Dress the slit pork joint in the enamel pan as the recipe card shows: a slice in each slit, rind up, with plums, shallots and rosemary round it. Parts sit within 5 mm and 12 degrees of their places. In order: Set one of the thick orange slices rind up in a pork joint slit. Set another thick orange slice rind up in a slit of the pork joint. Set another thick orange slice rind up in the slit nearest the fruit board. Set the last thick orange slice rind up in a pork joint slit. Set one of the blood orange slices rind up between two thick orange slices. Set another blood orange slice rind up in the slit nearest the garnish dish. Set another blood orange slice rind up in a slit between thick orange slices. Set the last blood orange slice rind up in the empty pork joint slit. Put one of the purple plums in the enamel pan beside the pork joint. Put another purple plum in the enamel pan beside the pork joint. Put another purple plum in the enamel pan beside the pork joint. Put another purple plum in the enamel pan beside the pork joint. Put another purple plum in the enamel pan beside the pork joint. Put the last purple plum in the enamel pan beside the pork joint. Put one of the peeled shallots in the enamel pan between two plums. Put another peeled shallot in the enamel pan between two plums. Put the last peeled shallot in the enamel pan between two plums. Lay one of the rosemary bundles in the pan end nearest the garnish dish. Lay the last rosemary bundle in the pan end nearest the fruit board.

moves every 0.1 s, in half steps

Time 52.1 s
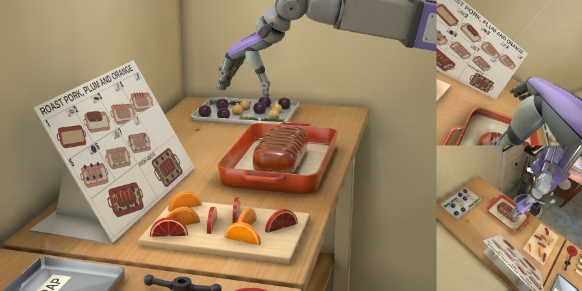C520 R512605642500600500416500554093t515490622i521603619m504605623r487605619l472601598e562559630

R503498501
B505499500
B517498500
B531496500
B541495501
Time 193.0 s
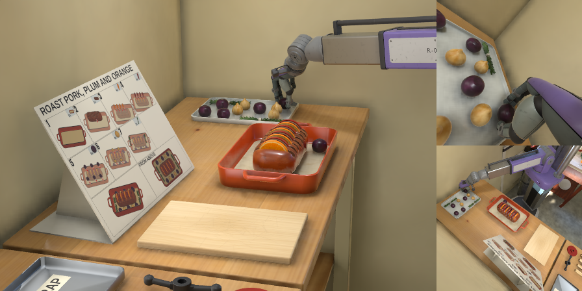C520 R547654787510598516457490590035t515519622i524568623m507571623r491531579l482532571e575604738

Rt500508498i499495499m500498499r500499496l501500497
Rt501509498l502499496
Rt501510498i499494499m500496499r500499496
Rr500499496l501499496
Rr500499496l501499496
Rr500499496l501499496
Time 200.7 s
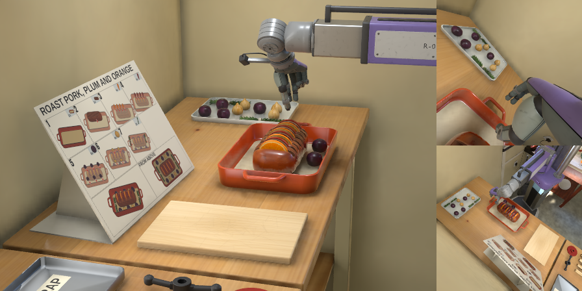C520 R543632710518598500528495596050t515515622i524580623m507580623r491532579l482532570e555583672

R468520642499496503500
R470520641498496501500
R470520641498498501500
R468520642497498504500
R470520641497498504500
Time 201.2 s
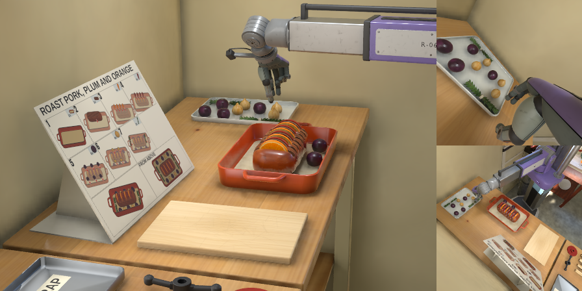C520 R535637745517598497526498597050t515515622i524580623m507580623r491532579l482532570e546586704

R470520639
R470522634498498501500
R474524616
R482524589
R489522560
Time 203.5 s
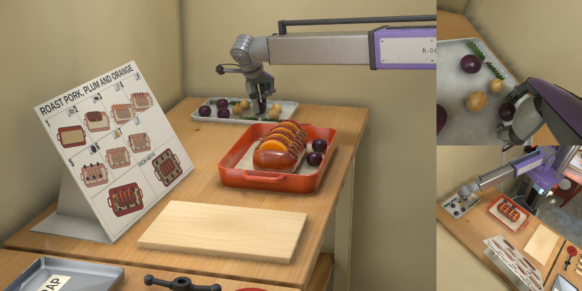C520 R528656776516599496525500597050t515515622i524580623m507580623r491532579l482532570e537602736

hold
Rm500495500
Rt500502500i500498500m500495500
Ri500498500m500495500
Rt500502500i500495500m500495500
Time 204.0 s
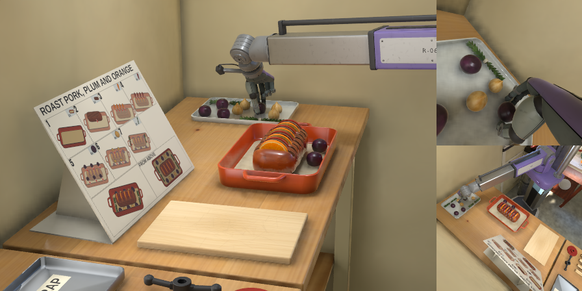C520 R528656776516599496525500597041t515519622i524578623m507572623r491532579l482532570e537602736

Rt500504500i500492500m500495500
Rt500499500i500492500m499500500
Ri500492500m500501500
Ri500492500
Rt500505499i500497499m500497499
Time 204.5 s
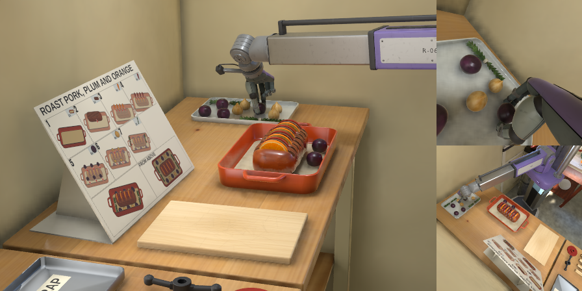C520 R528656776516599496525500597037t515517622i524567623m507571623r491532579l482532570e537602736

Rt501512498i499497499m500494498r500499496l501500497
Rl502499496
Ri499495499m500496499r500499496
Rt501508499r500499496l501499496
Rt500506499i500496499r500499496
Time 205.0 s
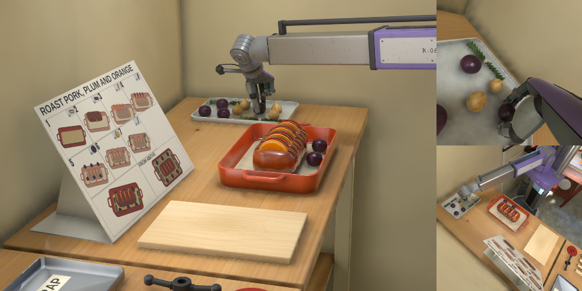C520 R528656776516599496525500597032t515520622i524567623m507568622r491530574l483531565e537602736

Rr500499496l501500497
Rm500497500r500499496
Rr500499496
hold
hold
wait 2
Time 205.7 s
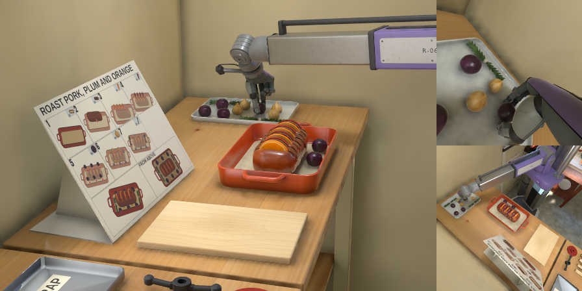C520 R528656776516599496525500597032t515520622i524567623m507568623r492529570l483531562e537602736

R503484496
R501470490
R501460463
R498462433
R497464402
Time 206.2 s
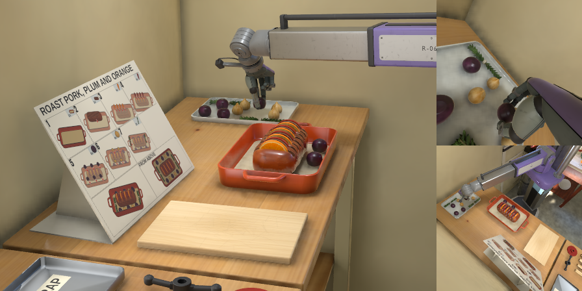C520 R527649770516599496525500597033t515520622i524567623m507568623r492529570l483531562e537597730

R495466382500502500500t501507499
R495470373m499496499r500500497
R495474373499502498500t502508499i499496500l500501500
R494474371t501509498m500495498l500500499
R495474373497502499500i499495499m500496498r500500496
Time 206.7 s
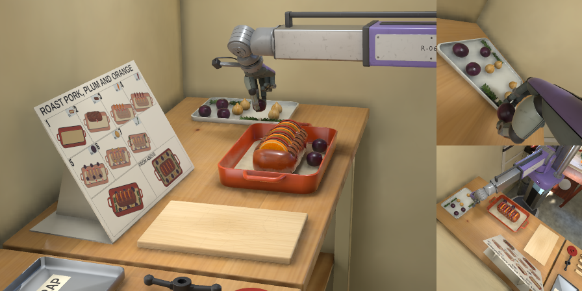C520 R526642739517599496526499596032t516520622i524568623m506568623r492529569l483531561e537591702

R495476373l501500499
R495478373498504501500r500500497
R493486379
R495494389
R497506415
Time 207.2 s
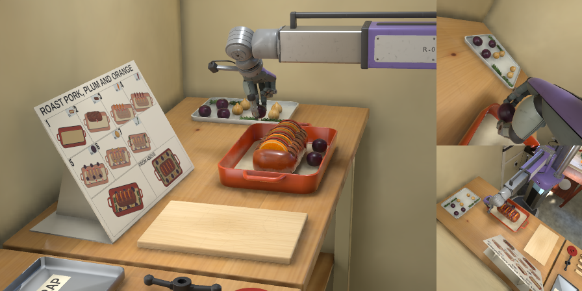C520 R524638711516599496528500596032t516520622i524567623m506568622r492529567l483531559e536587676

R498516442
R500520470
R501518486t499506499i500497499m500497499
R503510496r500500499l501500502
Ri500497500r500501500
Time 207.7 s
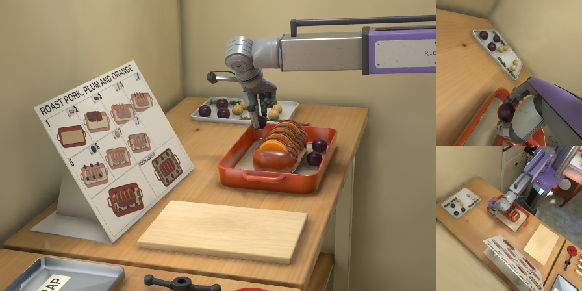C520 R524642700516599495528500596032t516520622i524567623m506568622r492529567l483531559e536591669

Rl500500503
hold
hold
hold
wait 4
R502506504500502500500
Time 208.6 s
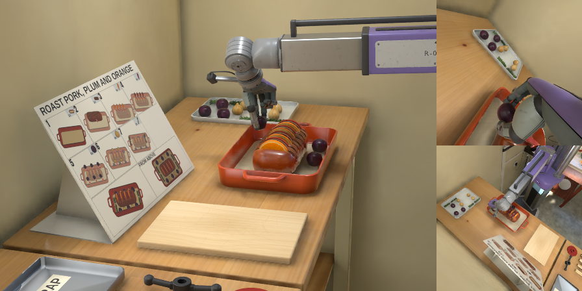C520 R523642700516599495528500596032t515520622i524567623m506568622r492530568l482531561e536591669

R504514503
R504524503
R503532501
R503538501
R503538501
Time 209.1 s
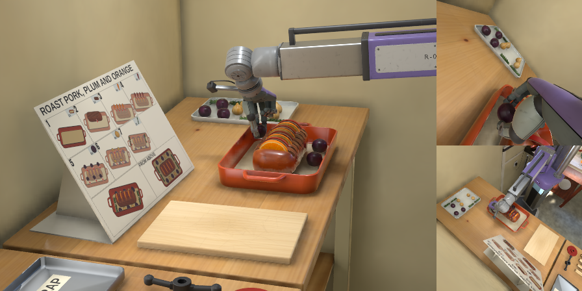C520 R524649700516599495529500596032t515520622i524567623m506568622r492530568l482531561e536597670

R503530501
R501520502t501505499m500498499r499500500
R503510501t500502500i500499500m500499500r499500500
R503504501t500499500i500501500m500501500r500500499l500500499
R503500501r500500499l500500499
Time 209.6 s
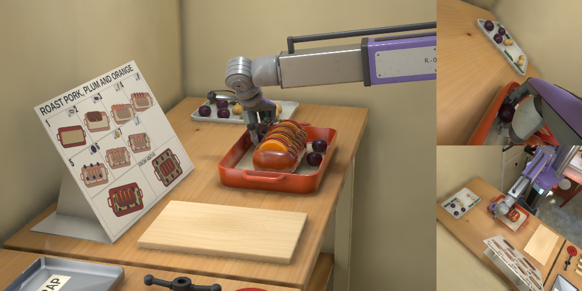C520 R524655700516599495529500596034t515519622i524568623m506569623r492530569l482531561e535601670

R503500501t500499500i500501500m500501500l501500500
R503502501t500499500i500501500m500501500l500500501
Rt500497500i500503500m500503500
R503498501t500494500i500508500m500508500r500500503l500500502
R503496501t500494500i500511500m500510500r500500505l501500505
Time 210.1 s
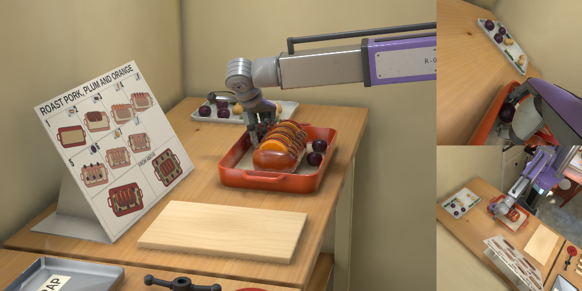C520 R524655700516599495529500596042t515515622i524572623m506573623r492530569l482530561e535602670

Rt500497500r500501507
Rt500501500r500500505l501501505
Rr499501503
Rt500502500r499501502
Rr500501502l500501502
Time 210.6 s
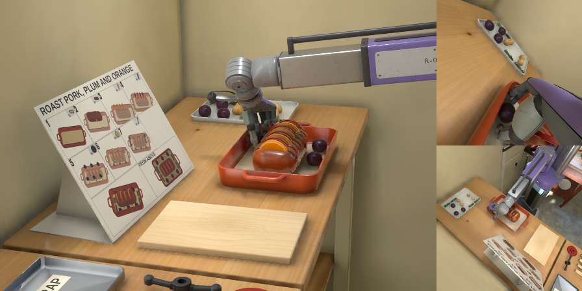C520 R524655700516599495529500596051t515514622i524581623m506581623r491531577l483531568e536601670

R503490501l500501502
R503474501l500501502
R499452510l500501502
R490430524
R474428553503492501500i499501500
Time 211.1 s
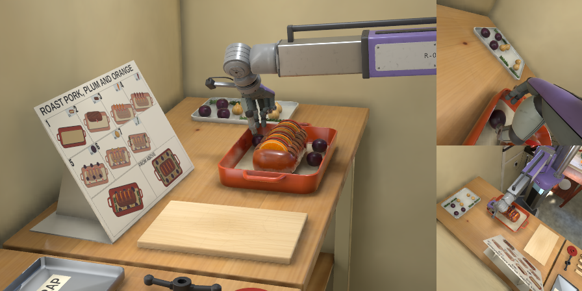C520 R522645703516599495529500596051t515514622i524581623m506581623r492532578l482532570e535594671

R458442586505480504500i499500500
R449466612508472507500
R443484622509468509500
R441498623510466510500
R440504624508464511500
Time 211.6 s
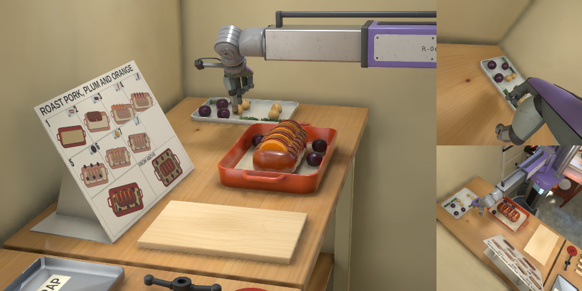C520 R508639731511599504504495600051t515514622i523581623m506581623r492532578l482532570e529589690

R441506623508464511500t500503500i500503500m500498500r500500499
R441506623507464512500t500507499i500501500m500496500r500499496l501499497
R444508619508464514500t500500499i500501500m500499500r500500499l500500501
R446510615508466514500t500498500m500501500
R454512600506474511500
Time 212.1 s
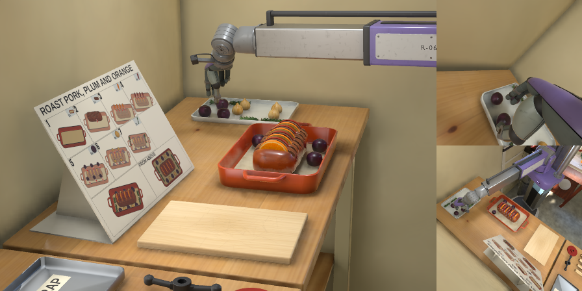C520 R493641761500599511475490596049t515516622i523582623m506579623r492532578l482532570e526592715

R465514578504484507500
R476516552501492506500
R487516530
R496512514501498502500
R500504504
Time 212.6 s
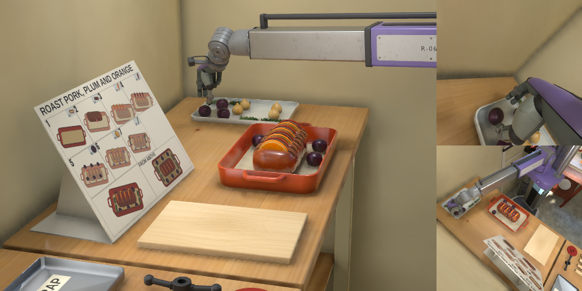C520 R488645771497599511470488595050t515515622i523582623m506580623r492532578l482532570e523596727

Rt500504500i500502500m500498500l501500500
Rt501508499i500501500m500496500r500499496l501499497
Rl501499496
Ri500499500r500499496l501499496
Rt499494500i500501499m500504500r499500502l500501503
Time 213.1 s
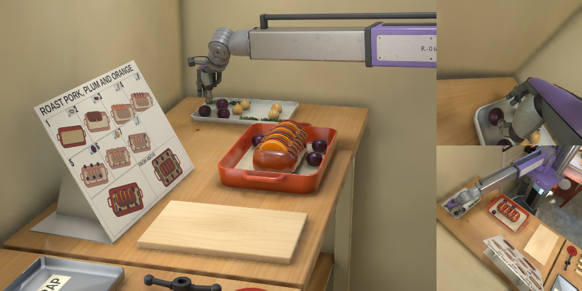C520 R488645771497599512470488595042t516523621i523583623m506576623r492531574l483531566e523596727

Rt499492501i500499500
Ri500498500
R501500502500502500500i500497500r500500501
R498508501500508500500t500499500
R496520502500514500500
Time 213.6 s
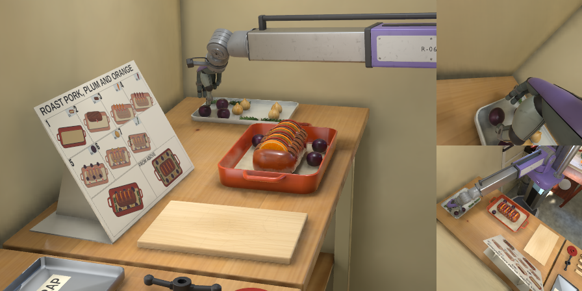C520 R487646771497599512473488596050t515515622i523580623m506580623r491531579l482532570e522597727

R496534502501512502500
R500542500
R503538501
R503528501
R503514501
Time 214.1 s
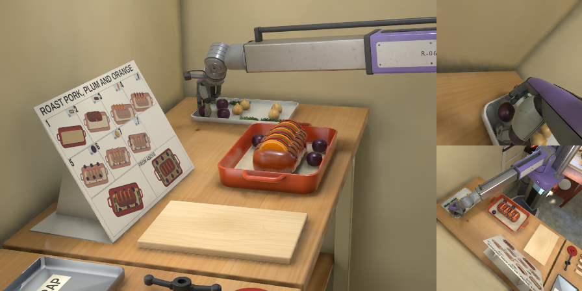C520 R487655771497599512477487597050t515515622i523580623m506580623r491531579l482532570e520605727

hold
hold
Rt500503500i500497500m500497500
Rt500504500i500495500m500495500
hold
Ri500495500m500495500
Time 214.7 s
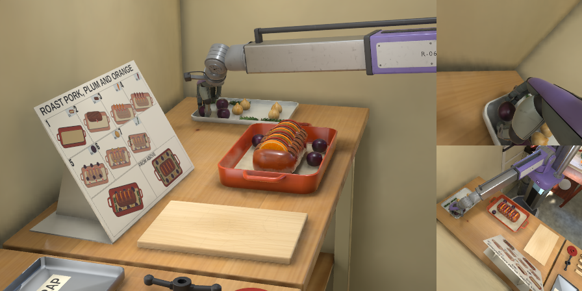C520 R487655771497599512477487597042t515518622i523576623m506576623r491531579l482532570e520606727

Rt500501500i500495500m500495500
Rt500501500i500495500m500495500
Rt500503500i500494500m500495500
Rt500504500i500495500m500495500
Rt499500500i500494500m500498500
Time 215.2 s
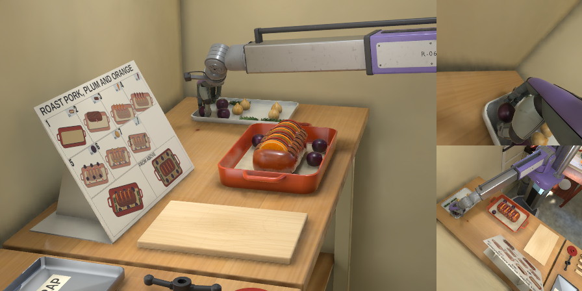C520 R487655771497599512477487597035t515519622i523569623m506570623r491531579l482532570e520606727

Rt500505499i500498499r500500499
Rt501509498i500497499m500497499r500499496l501500497
Rl502499496
Rt501510498i499495499m500495498r500499496
Rt501509499r500499496l501499496
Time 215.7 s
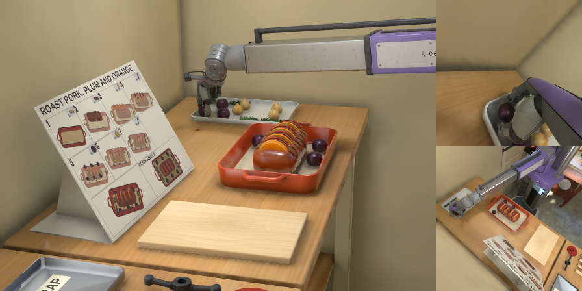C520 R487655771497599512477487597033t515521622i524569623m506569623r491530575l483531566e520606727

Rr500499496l501499496
Rm500496499r500499496l501499496
Rr500499496l501500497
R502496499r500499496
R502482499r500499496l500501498
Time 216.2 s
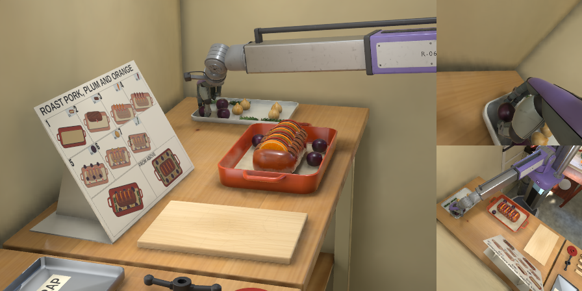C520 R487655771497599512477487597032t515521622i523568623m507569623r492529570l484530560e520606727

R505466493
R515448469
R528440437500502500500r500500497
R542444405500504500500
R548456383500508500500
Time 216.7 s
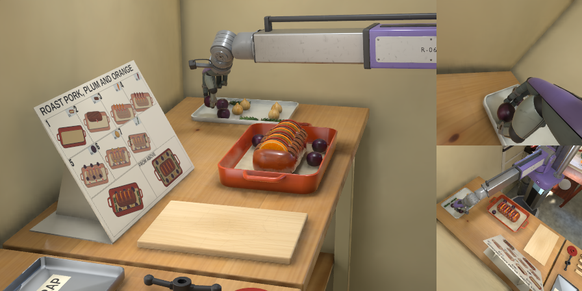C520 R493643757497599512479487597032t515521622i523568623m507569623r492528567l483531559e525596716

R553466376499508498500
R555472370499508498500
R557476369497508499500
R555476370498508501500
R556474372499508498500
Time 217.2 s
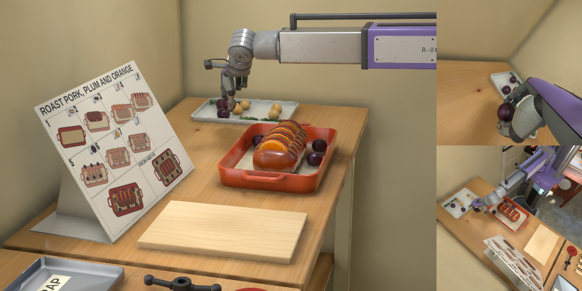C520 R506637725497599512486487598032t515521622i523568623m507569623r492528567l483531559e537590687

R558474371499508498500
R559476373499508498500
R560476372499508498500
R561476374497508499500
R561476374497508499500
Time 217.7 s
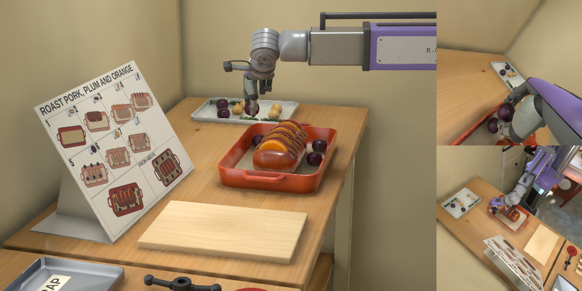C520 R519632696499599513492487599032t515521622i523568623m507569623r492528567l483531559e551585659

R561478374497508499500
R562478375499508498500
R565478376499508498500
R567478375499508498500
R567486375497506499500
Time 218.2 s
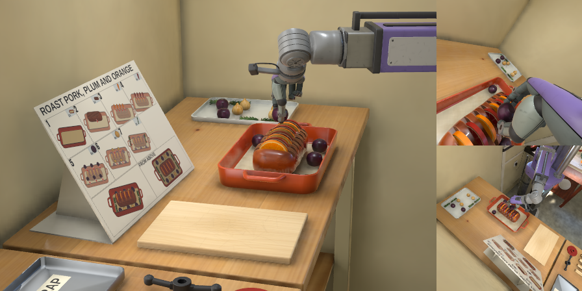C520 R536626662499599513499487599032t515521622i523568623m507569623r492528567l483531559e564581633

R566500378497506499500
R558528393
R548554413499502498500
R531566447
R514564476
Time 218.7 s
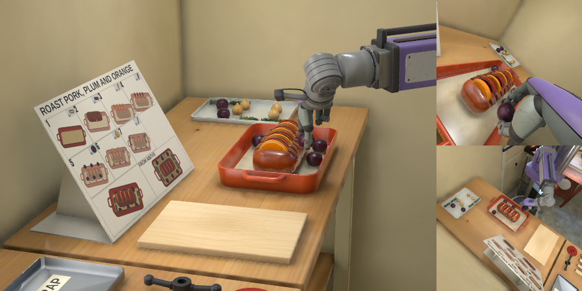C520 R548636640500599513501487599032t515521622i523568623m507569623r492528567l483531559e575587614

R503548496
R500530500
R501512502
hold
hold
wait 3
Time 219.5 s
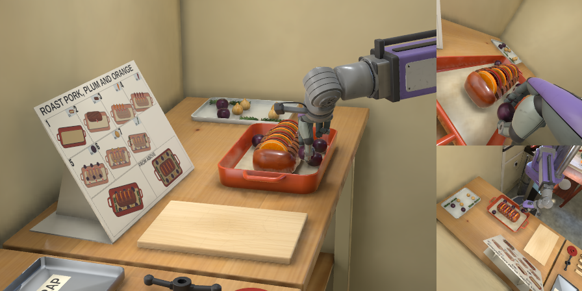C520 R548642640500599512501488599032t515521622i523568623m507569623r492528567l483531559e575593614

hold
R500500500
hold
hold
R501498502
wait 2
R503504501
R503510501
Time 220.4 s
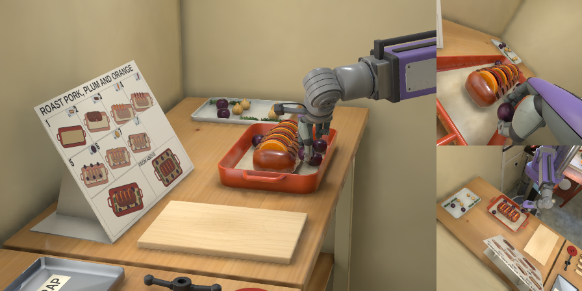C520 R548643640500599512501488599032t515521622i523568623m507569623r492528567l483531559e575593613

R503522501
R503532501
R503536501
R503536501
R500530500
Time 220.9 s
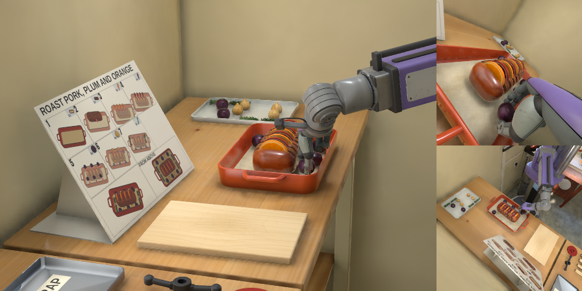C520 R548651640500599512501488599032t515521622i523568623m507569623r492528567l483531559e575599613

R501522502t501507499i500497500m499497500
R501510502t500502500i500499500m500499500r500500499
R501504502t500499500i500501500m500500499r500500501
Rm500501500r499500500
R501502502t500499500i500501500m500501500r500500499
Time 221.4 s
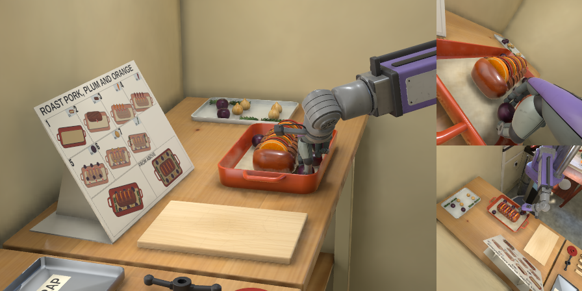C520 R548653640500599512501488599035t515519622i524569623m506570623r492528568l483531559e575602613

R503502501i500501500m500501500r500500499
Rt500497500i500503500m500503500
Rt500494500i500508500m500508500r500501503l500500502
R501498502i500508500m500508500r500502505l499501505
Rt500498500i500506500m500506500r500502505l499501508
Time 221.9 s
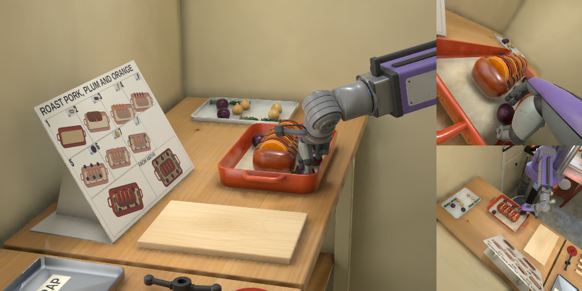C520 R548654640500599512501488599049t515514622i524578623m506578623r492530571l482531562e575602613

Rt500501500r499502505l500501505
Rr500500504l500500503
Ri500501500r500501503l500501502
Rr500501502l500501502
R501490502r500501502l500501504
R501476502
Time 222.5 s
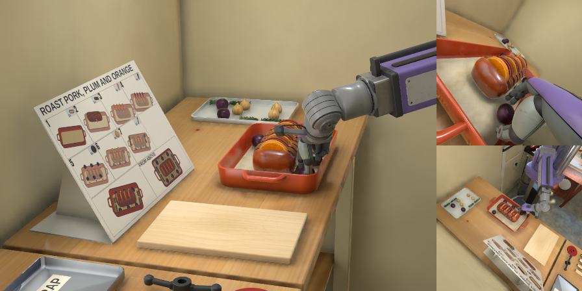C520 R548653640500599512501488599049t515515622i524580623m506579623r492532577l482533568e575602613

R501450502l500500501
R500424504l500500501
R490412528500498500500
R476414565500494500500
R465434599499488498500
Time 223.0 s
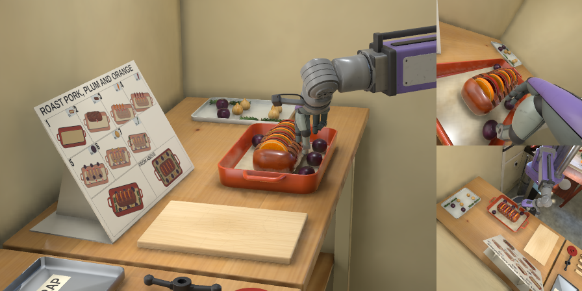C520 R545636645500599512499488599049t515515622i524580623m506579623r492532578l482533570e574588618

R457456619501480497500
R453476628503472496500
R451486629503470496500
R453492632501468497500
R455494631502468499500
